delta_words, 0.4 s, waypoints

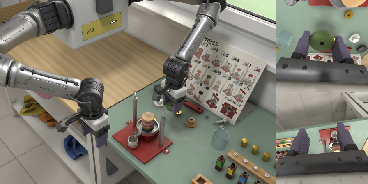R -124 748 700, 0 100 0, -68 0 73, 60. L 151 823 944, 1 100 0, -56 1 83, 49. Base. Camera 994, 1 63 78, 100 -2 0

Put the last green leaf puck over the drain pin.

R left 1 tipaway 0 L left 85 up 3 near 12 ccw 8 close 2 B500500500
